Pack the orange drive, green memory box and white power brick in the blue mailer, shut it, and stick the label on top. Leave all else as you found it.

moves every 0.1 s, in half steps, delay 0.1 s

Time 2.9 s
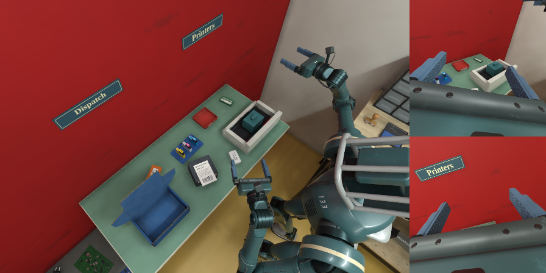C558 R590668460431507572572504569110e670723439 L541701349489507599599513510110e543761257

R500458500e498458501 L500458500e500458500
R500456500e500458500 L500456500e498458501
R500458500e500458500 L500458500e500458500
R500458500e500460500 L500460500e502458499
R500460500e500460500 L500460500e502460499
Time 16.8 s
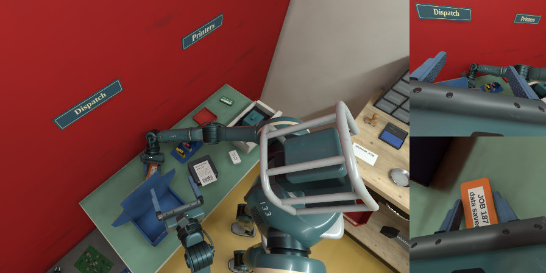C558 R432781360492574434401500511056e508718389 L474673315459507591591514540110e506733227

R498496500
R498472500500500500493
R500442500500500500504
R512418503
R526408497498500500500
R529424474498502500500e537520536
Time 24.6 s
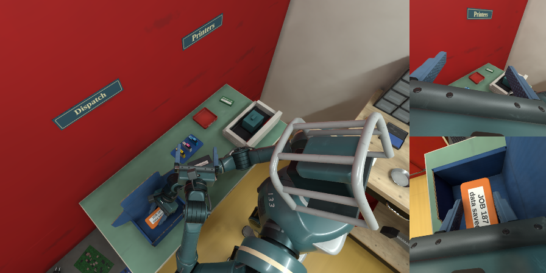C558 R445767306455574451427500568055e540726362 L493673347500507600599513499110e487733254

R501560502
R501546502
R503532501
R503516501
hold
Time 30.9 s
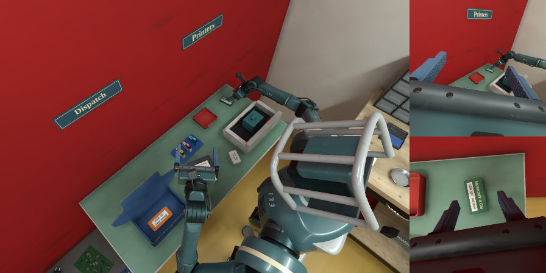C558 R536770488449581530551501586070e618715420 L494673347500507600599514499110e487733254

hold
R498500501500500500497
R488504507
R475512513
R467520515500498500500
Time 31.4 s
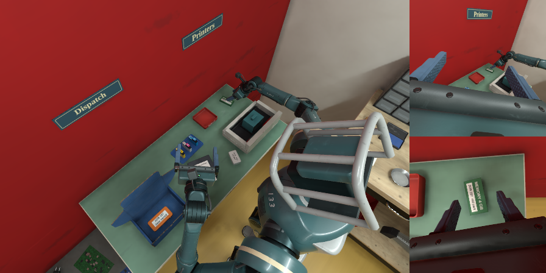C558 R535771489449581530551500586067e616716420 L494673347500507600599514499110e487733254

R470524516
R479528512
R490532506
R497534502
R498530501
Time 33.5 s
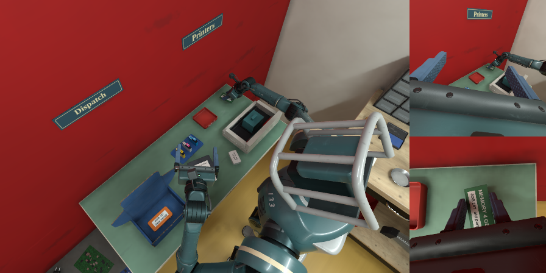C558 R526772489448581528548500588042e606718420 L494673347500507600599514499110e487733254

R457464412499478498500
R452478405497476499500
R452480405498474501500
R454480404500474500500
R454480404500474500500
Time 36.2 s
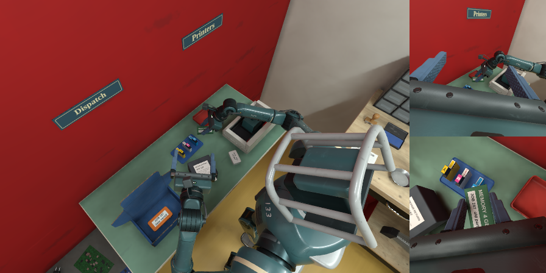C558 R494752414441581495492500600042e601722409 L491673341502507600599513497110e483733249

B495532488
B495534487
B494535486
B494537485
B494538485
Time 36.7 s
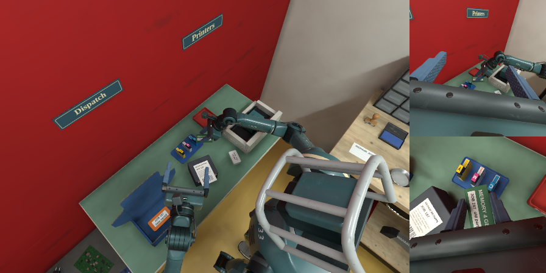C558 R493752401441581498497500600042e599722392 L486673328507507599599513492110e474733237

B494539485
B494538485
B495538485
B495536486
B495535487
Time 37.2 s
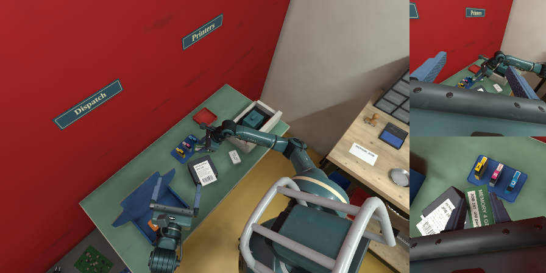C558 R491752387441581501502500600042e596722372 L480673315513507599598514486110e463733224

B495533487
B495531488
B495527489
B496524491
B497520492
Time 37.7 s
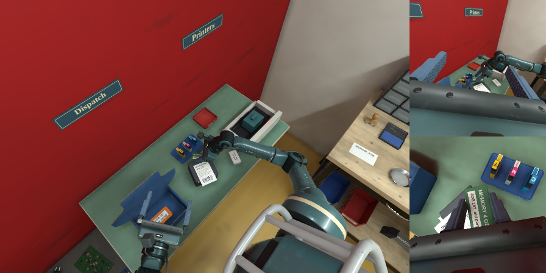C558 R488752376441581504507500600042e593722355 L474673304517507598597513482110e453733214

B497516494
B498512495
B499508497
B500504498
hold
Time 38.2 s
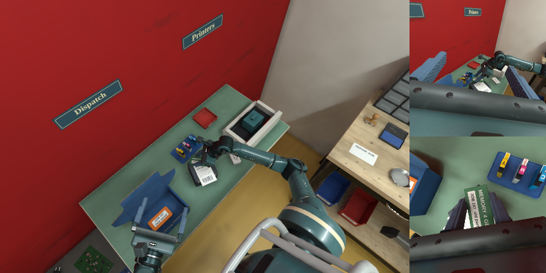C558 R487752371441581505508500600042e591722348 L472673299519507598597513480110e448733209

hold
hold
hold
R501480477500494500500
R501460453500488500500
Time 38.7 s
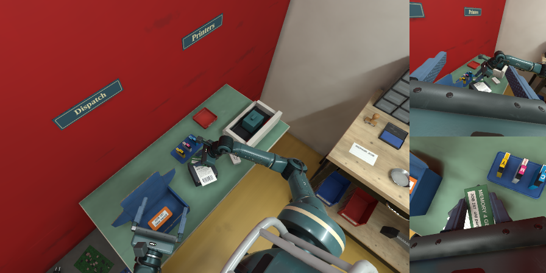C558 R487752371441581505508500600042e591722348 L472673299519507598597513480110e448733209

R498444429500484500500
R492440413500480500500
R481446401499478499500
R471458394497478500500
R462476392497478500500
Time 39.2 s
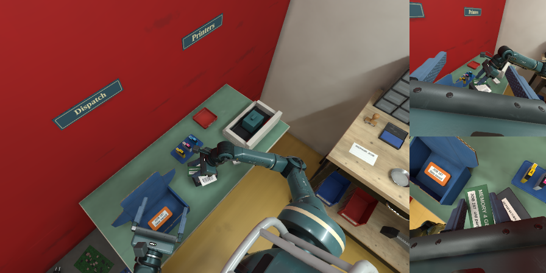C558 R485738349442581495491500600042e590720349 L472673299519507598597514480110e448733209

R454492396500478500500
R449504398500478500500
R441512402500478500500
R432522410500478500500
R425532420499478501500
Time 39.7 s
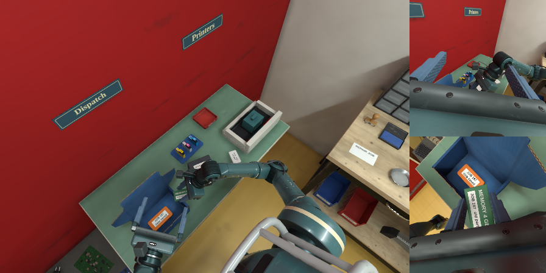C558 R472738322444581483471500596042e572724347 L472673299519507598597514480110e448733209

R420544438499478501500
R416554452500478500500
R415558469500480500500
R420560480499482501500
R438548488499486501500
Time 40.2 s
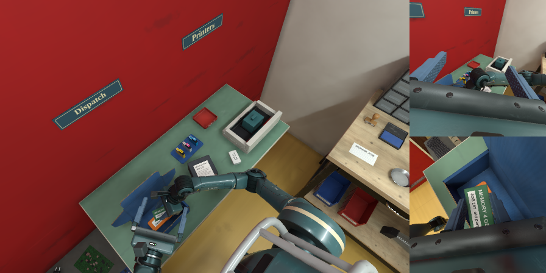C558 R450750307449581472453500588042e551727338 L472673299519507598597513480110e448733209

R459534494501490501500
R479516500501496501500
hold
hold
hold
hold
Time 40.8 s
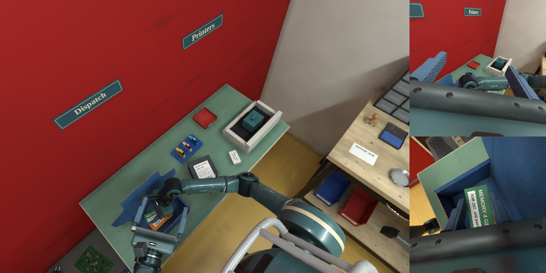C558 R442756306450581469447500585042e543727334 L472673299519507598597514480110e448733209

hold
R501524501e503512489
R500550503
R501566501
R501566501
R501562501
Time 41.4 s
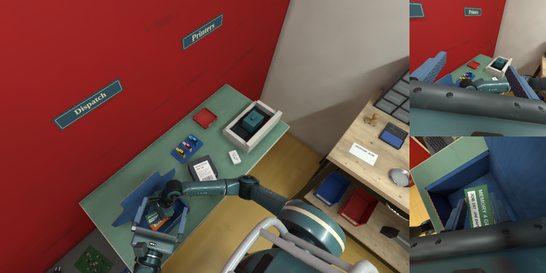C558 R442765306450581469447500585042e545730331 L472673299519507598597513480110e448733209

R500552500
R501540499
R503528500
R501518501501500499505
hold
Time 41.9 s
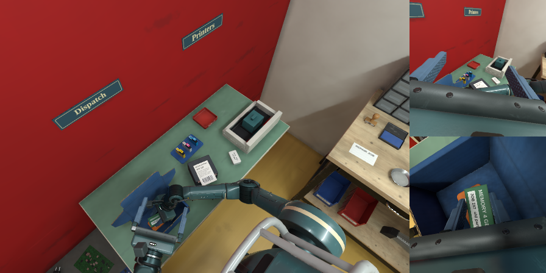C558 R442776306449580469447500585042e546733329 L472673299519507598597514480110e448733209

hold
hold
hold
R499502501500500500500
hold
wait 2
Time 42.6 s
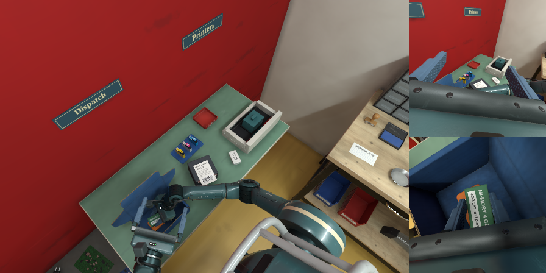C558 R442776306449580469447500585042e546733329 L472673299519507598597514480110e448733209

hold
R500500500
hold
hold
hold
R500500500500500500516
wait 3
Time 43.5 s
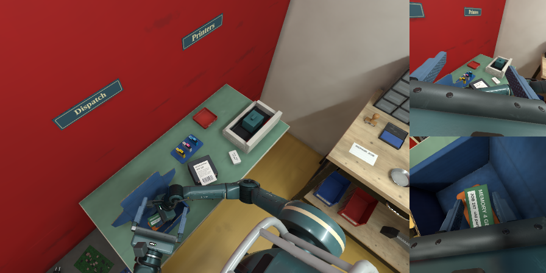C558 R442776306449580469447500585058e546733329 L472673299519507598597513480110e448733209

R500498500
R501482501500500497500
R503460500
R500428500
R500408500
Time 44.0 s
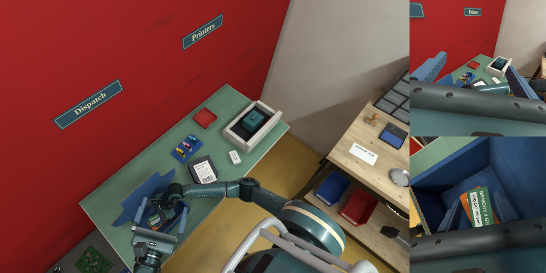C558 R442770306450581469447500585058e545732330 L472673299519507598597513480110e448733209

R507416499493498507500
R517440498485496513500
R527462500479496522500
R530470500476496527500
R532478503473498530500
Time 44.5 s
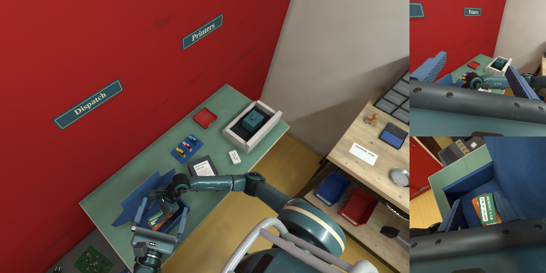C558 R446753306442570459445503584058e550730335 L472673299519507598597513480110e448733209

R535476506473502530500
R535476509476504530500e572536484
R535476512477506531500
R536476516477510531500
R537474520479514530500
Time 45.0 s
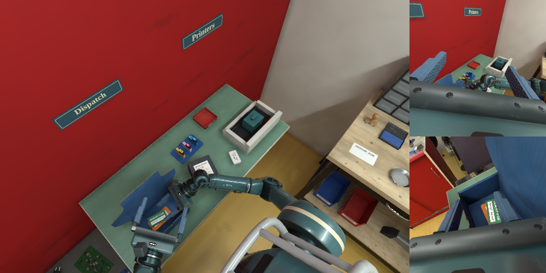C558 R456746309425540448446507584058e569739333 L472673299519507598597514480110e448733209

R537476523480516529500
R537476526482518527500
R538478530483520526500
R538478533483524526500
R539482535483526523500
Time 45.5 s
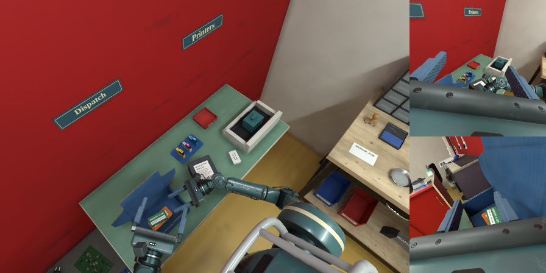C558 R466739316410510457458511590058e587745324 L472673299519507598597513480110e448733209

R539484537485528522500
R542486543485530519500
R542488546485532516500
R543492548486534515500
R543496550487536512500
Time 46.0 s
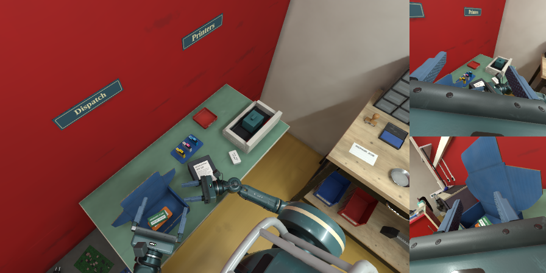C558 R477735328402489484482519597058e599749308 L472673299519507598597513480110e448733209

R544498552488536508500
R545500553488536505500
R545506556487536504500
R545508556487538501500
R548512556489538497500e520492468
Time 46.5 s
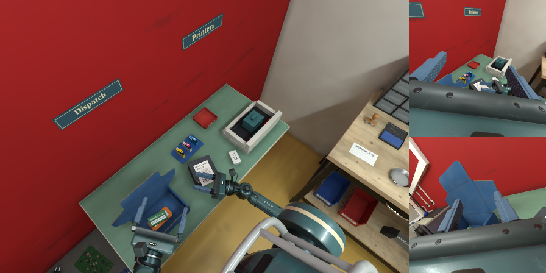C558 R489735343403483519513530594058e605751292 L472673299519507598597514480110e448733209

R548516556489536494500e536484498
R545518556489534491500
R544518555488534489500
R547520555488534487500
R551526556487534482500
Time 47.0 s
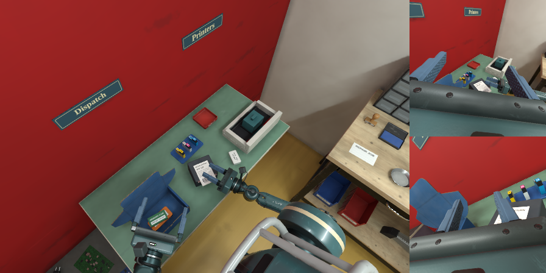C558 R502740357414494550545538581058e618743300 L472673299519507598597513480110e448733209

R551530554486532478500
R550532552486530478500
R550534549484528477500
R547534546483524475500
R547534543482522474500
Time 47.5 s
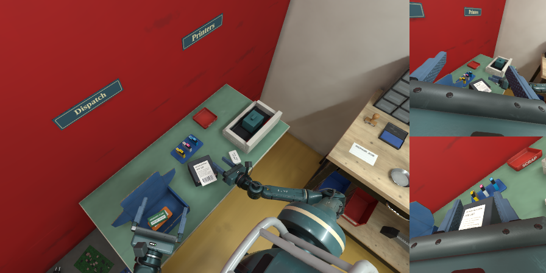C558 R515749371431519570571536560058e626730318 L472673299519507598597514480110e448733209

R546536542480520472500
R546536539480518469500
R543536536480516469500
R544536533478512469500
R542534532476510470500
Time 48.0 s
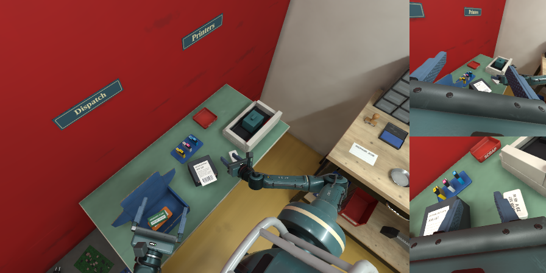C558 R527759381452548574588524542058e627719330 L472673299519507598597514480110e448733209

R541534528476508470500
R540532526476506470500
R537530523476504470500
R533526519477502475500
R528522513481500479500
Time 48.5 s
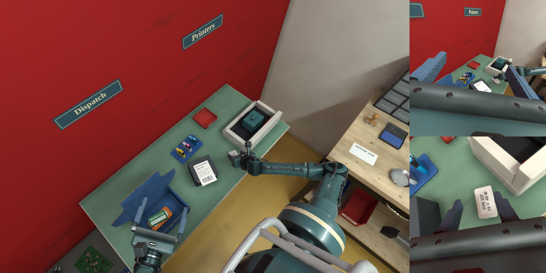C558 R537768388472573562594506534058e624710339 L472673299519507598597514480110e448733209

R519516509485498484500
R512510505491498490500
hold
R500500500
hold
hold
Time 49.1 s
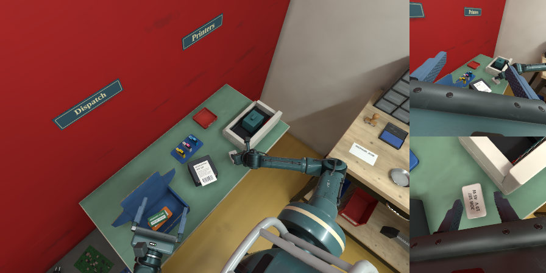C558 R540771390480581555594500535058e623707341 L472673299519507598597514480110e448733209

hold
R485500511500500500510
R474504518500498500500
R476516519
R487528512
R495534507
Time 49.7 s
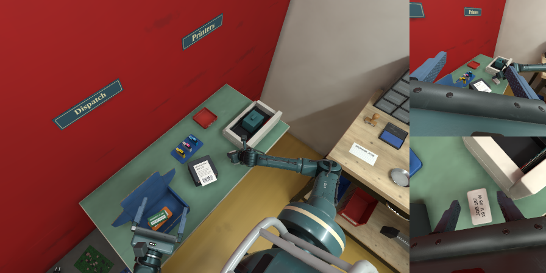C558 R536772393479581555593500536068e619712341 L472673299519507598597513480110e448733209

R498536504
R500532503
R500526503
R500516500
hold
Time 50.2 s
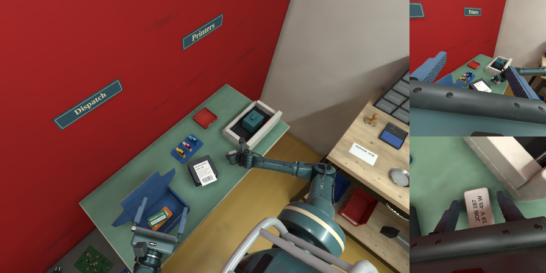C558 R536781394479581555593500536068e617717340 L472673299519507598597514480110e448733209

hold
hold
R500500500500500500471
hold
hold
hold
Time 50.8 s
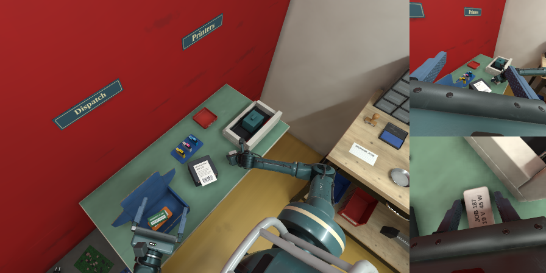C558 R536781394479581555593500536056e616718340 L472673299519507598597514480110e448733209

hold
R500500500500500500492
R500484500
R499456501
R487430501500498500500
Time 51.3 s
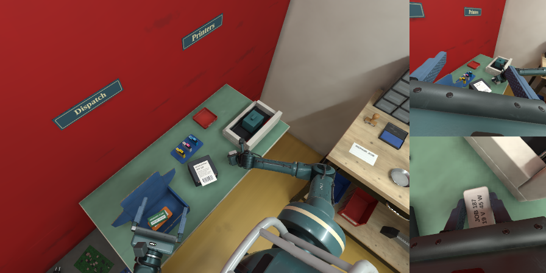C558 R536781394479581555593500536043e617717340 L472673299519507598597513480110e448733209

R468416497499496501500
R444418486499494501500
R425428473500490500500
R416450455500488500500e440540508
R417468438500490500500
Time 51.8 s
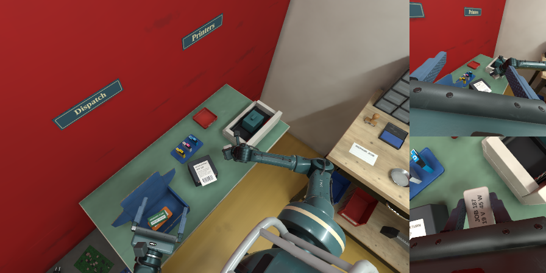C558 R525761391476581554591500541043e612714345 L472673299519507598597514480110e448733209

R417482426500490500500
R419492422500488500500
R421502418500488500500
R421504418500488500500
R419502419499490501500
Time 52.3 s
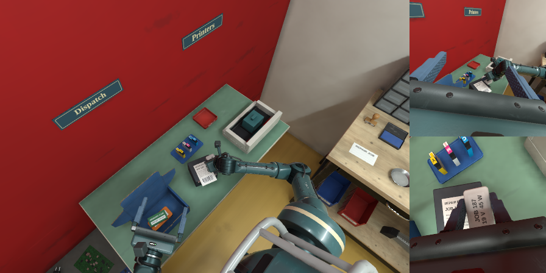C558 R503756372471581551587500550043e594726344 L472673299519507598597514480110e448733209

R421498421499490501500e419532479
R422496420499488499500e416528476
R422494417499488499500
R421492418500488500500
R422490420500490500500
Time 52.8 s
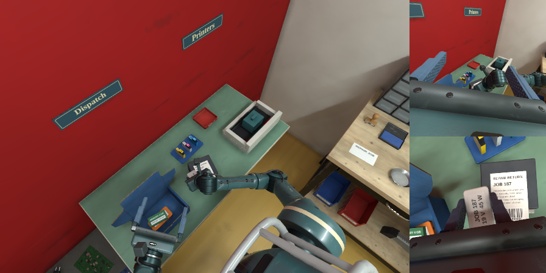C558 R482755350466581548581500558043e572733339 L472673299519507598597514480110e448733209

R422490420499490501500
R421492418499488501500
R421498421500488500500e422500455
R419504422500488500500
R419510428499490501500
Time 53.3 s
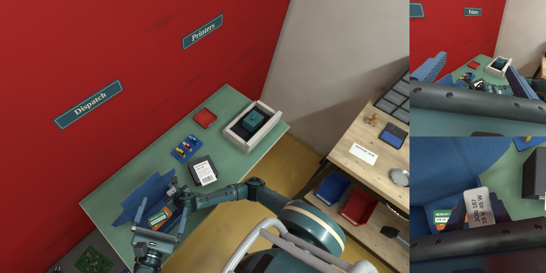C558 R461753329461581544575500566043e549734330 L472673299519507598597513480110e448733209

R420516435499490501500
R429516448499490501500
R447508465501492501500
R467502481
R485500492
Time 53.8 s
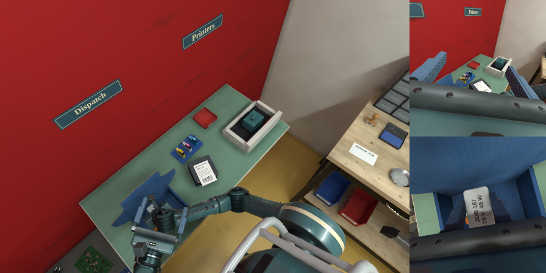C558 R442756313457581541569500573043e533731319 L472673299519507598597513480110e448733209

hold
hold
hold
R500520497
R497542494499502499500
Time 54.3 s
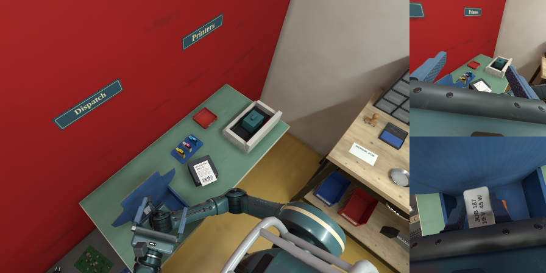C558 R440756312457581541568500573043e532730318 L472673299519507598597513480110e448733209

R497558494
R499558496
R501552499
R503542500
R501532501
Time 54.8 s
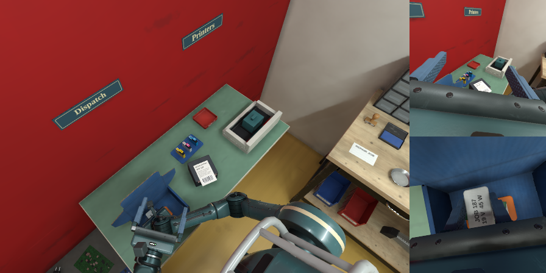C558 R439770311458581540569500572043e533733315 L472673299519507598597513480110e448733209

R500524500
R501514499500500500500
R501514499
hold
hold
R499500501500500500500
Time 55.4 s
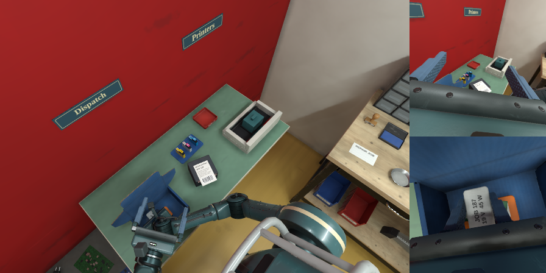C558 R439773311457580541569500572043e534734314 L472673299519507598597514480110e448733209

hold
hold
hold
hold
R501502499500500500515
hold
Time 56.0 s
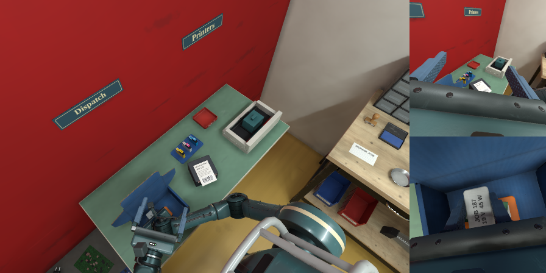C558 R439772311457580541569500572043e534734315 L472673299519507598597514480110e448733209

hold
hold
R500494500499500499500
R500474500
R500448500
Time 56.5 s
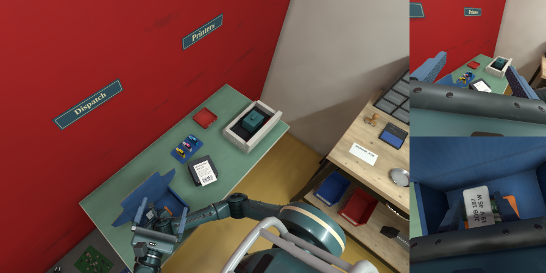C558 R439772311457581541569500572058e534734315 L472673299519507598597514480110e448733209

R506420500
R521414502499496501500
R556436509500488503500
R587466513503480506500
R604484514503478506500
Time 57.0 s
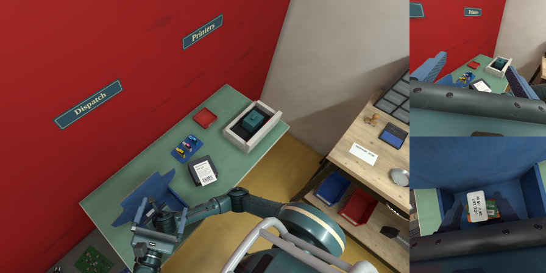C558 R445755312455580539566501575058e536732321 L472673299519507598597513480110e448733209

R606490512503478506500
R604488517503478506500e615508550
R601482525503476506500e618494550
R596476537504476504500e622476554
R585468550503476506500
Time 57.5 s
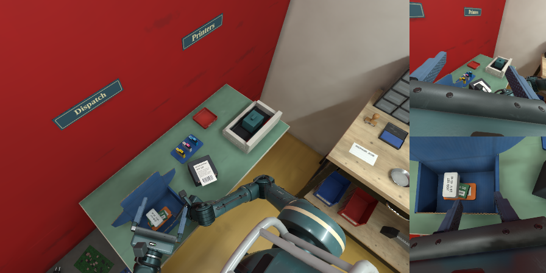C558 R472750316443576531549502587058e566735336 L472673299519507598597513480110e448733209

R569460564503474506500
R544458576503474506500
R501466585503474506500
R464476589501474507500
R442484582501476507500
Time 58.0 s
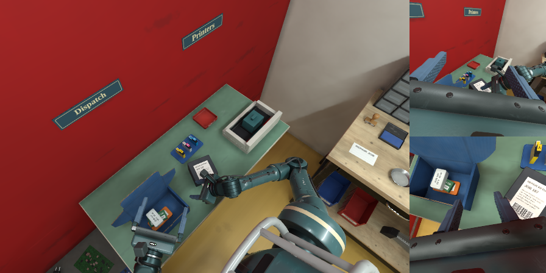C558 R487741334433572518527501596058e593718349 L472673299519507598597514480110e448733209

R438488569501480507500
R451494550503486506500
R467496532503490503500
R485500513
hold
